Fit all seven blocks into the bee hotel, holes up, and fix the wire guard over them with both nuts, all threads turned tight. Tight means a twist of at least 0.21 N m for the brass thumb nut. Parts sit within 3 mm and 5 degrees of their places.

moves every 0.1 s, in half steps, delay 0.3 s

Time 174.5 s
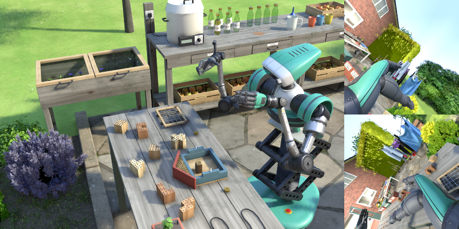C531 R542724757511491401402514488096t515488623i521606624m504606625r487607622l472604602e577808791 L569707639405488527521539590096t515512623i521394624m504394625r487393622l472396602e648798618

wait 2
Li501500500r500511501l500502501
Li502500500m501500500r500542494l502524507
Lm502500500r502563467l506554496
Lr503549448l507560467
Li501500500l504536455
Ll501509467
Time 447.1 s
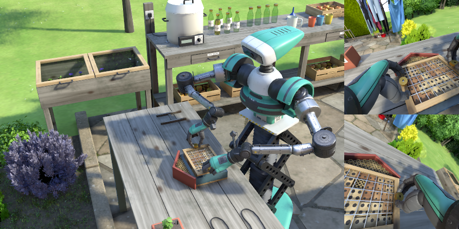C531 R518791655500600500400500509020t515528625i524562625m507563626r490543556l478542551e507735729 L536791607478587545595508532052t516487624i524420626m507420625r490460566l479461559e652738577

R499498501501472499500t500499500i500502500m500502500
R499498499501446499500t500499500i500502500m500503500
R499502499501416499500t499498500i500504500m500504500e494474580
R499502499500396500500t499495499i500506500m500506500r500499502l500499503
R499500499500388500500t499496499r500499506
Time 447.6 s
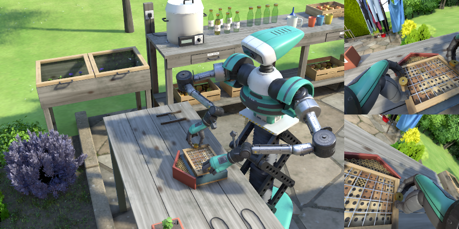C531 R518791655500600500400500495024t516525625i524564626m507565626r490542556l478542551e506732734 L536791607478587545595508531052t516487624i524420626m507420625r490460566l479461559e652738577

R500500500500388500500t500499500l501497504e513474597
R500502500501388499500t500501500m500500499l501499504 Lt492502500
R500500500500396497500r500500502l501499504e513472552
R499498499498408496500r500500502l500501503
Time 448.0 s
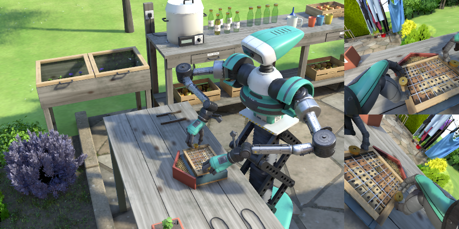C531 R518791655500600501428500430035t515521624i524570626m507571626r490541560l478540554e507727753 L536791607478587545595508531052t516487624i524420626m507420625r490460566l479461559e652738577

R497498497497416497500t500501500r500500502l500500502
R497500497499420499500r500500502
R498498496499422499500
R498498496499420499500
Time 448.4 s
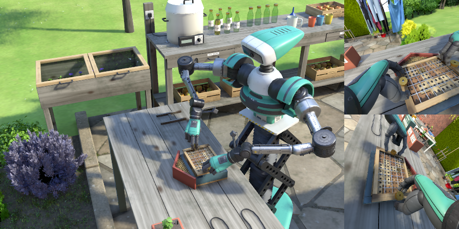C531 R518791655500600501490501400033t515522625i524570626m507571625r490541564l479539559e509722760 L536791607478587545595508531052t516487625i524420626m507420625r490460566l479461559e652738577

R500498497500410497500r500500501e492540461
R501500499500398497500
R501500499500390497500
R500498497500386500500e491510404
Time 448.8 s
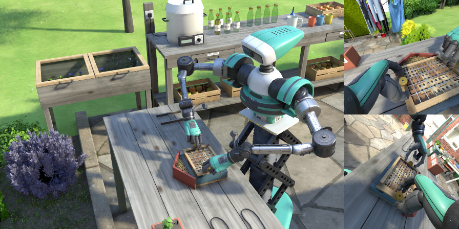C531 R518791655499600500546501411033t515523625i524570626m507571625r490541565l478539559e507726754 L536791607478587545595508531051t516486625i524420626m507420625r490460566l479461559e652738577

R499500499500386500500
R499500499500390500500
R500502500501412501500e505492419
R497500500501438501500
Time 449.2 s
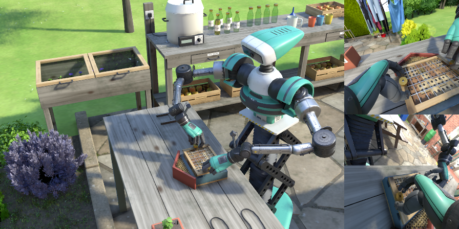C531 R518791655500600500595500469033t515523625i524570626m507571625r490541566l478539559e506730737 L536791607478587545595508531052t516487625i524420626m507420625r490460566l479461559e652738577

R496500499501468501500
R497500500501488501500
hold
Lt492503499
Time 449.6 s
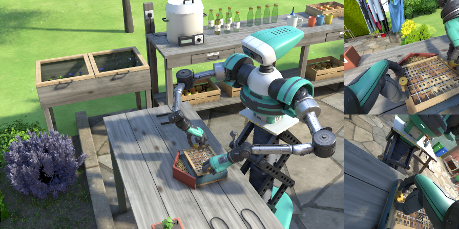C531 R518791655501600499597499525033t515523625i524570626m507571625r490541566l478539559e507729725 L536791607478587545595508531051t516486625i524420626m507420625r490460566l479461559e652738577

Rt500502500i500498500m500499500
R499502499t500506500i500494500m500495500
R501504499e500494497
R501504499t500505500i500494500m500495500
Rt500500499i500494500m500495500
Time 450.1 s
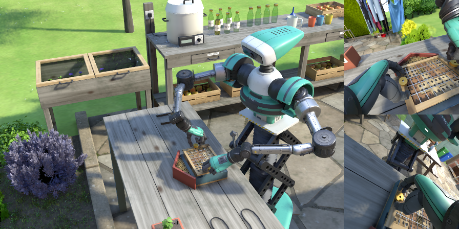C531 R518791655500600500596500527031t515524625i524569626m507570625r490541566l478539559e507729724 L536791607478587545595508531052t516487624i524420626m507420625r490460566l479461559e652738577

Ri500494499m500495500 Lt492502500
R499502499t500505499i499498499m500500499
R499502499500514500500t500511498i499498499m500499499r500500498l501500499
R497502497500530500500t501516497i499496499m499497499r500500497l501500497
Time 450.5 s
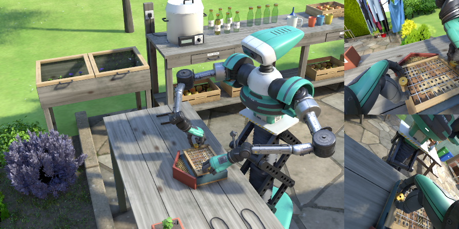C531 R518791655500600500596500527023t515526625i524562626m507564625r490541566l478539559e507728724 L536791607478587545595508532052t516487624i524420626m507420625r490460566l479461559e652738577

R499502499500560500500t501512498r500500497 Lt492502500
R501502499500590500500t502512497i499494498m500496498r500500497l501500497e492496578
R501502499500608500500t502512497i498493498r500500497
R500502497499612499500m500496498r500500497l500500498
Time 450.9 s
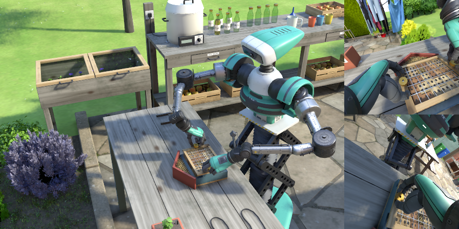C531 R518791655500600500599500512020t515528624i524563626m506564625r490540564l479539557e506729729 L536791607478587545595508531052t516487624i524420626m507420625r490460566l479461559e652738577

R499502499497612500500r500500497l500500498e509486596
R499502499499610501500
R497502497500602500500r500501497l500501498 Lt493502500
R496504499500590500500
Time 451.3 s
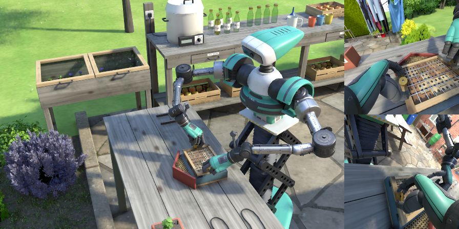C531 R518791655500600501580500440020t515528624i524563626m506564625r490540560l479539554e506727749 L536791607478587545595508531052t516487624i524420626m507420625r490460566l479461559e652738577

R496504499499582501500
R496504499499580501500r500501499l500501499
R496504499500582500500
R496504499500586500500
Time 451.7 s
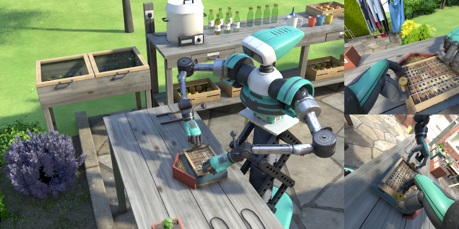C531 R519791655500600501524501403020t515529624i524563626m506564625r490541557l479540552e508723759 L536791607478587545595508531051t516486625i524420626m507420625r490460566l479461559e652738577

R496502499500594500500t502511497r499501499l500501499
R496502499499604501500 Lt492503500
R496502499500610503500
R496502499501614501500e485522402 Lt492503499
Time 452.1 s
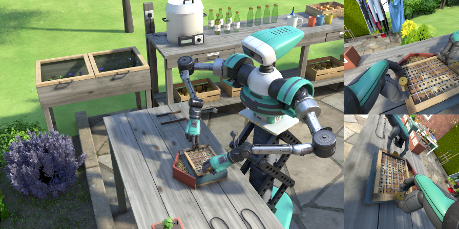C531 R519791655501600500466500406020t515529624i524563626m506565625r490542557l478541551e508725758 L536791607478587545595508531051t516486625i524420626m507420625r490460566l479461559e652738577

R496502499500614500500
R497500500501606501500
R499500501501580501500e505522422
R499500501501552501500
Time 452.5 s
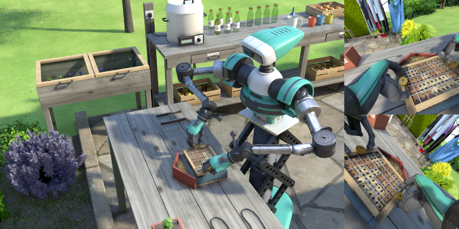C531 R518791655501600499410500457020t516529624i524564626m506564625r489542556l478542551e506731740 L536791607478587545595508531051t516486624i524420626m507420625r490460566l479461559e652738577

R499500501501524501500
hold
hold
R497500500t500508498i499494498m500498499
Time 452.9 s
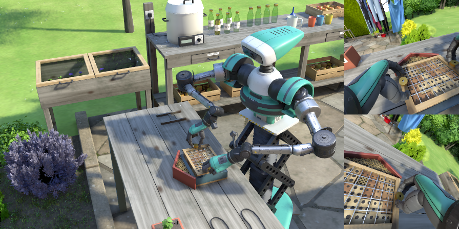C531 R518791655500600499400500507020t516528624i524564626m506564625r489542556l478542551e507734729 L536791607478587545595508532052t516487624i524420626m507420625r490460566l479461559e652738577

R497498500500496500500t500502500i500498500m500499500
R497498500500484500500t500499500i500501500m500501500 Lt492502500
R497498500501466499500t500499500i500502500m500501500
R499498499501434499500t500499500i500502500m500502500
R499500499501406499500t500498500i500502500m500503500e495472594
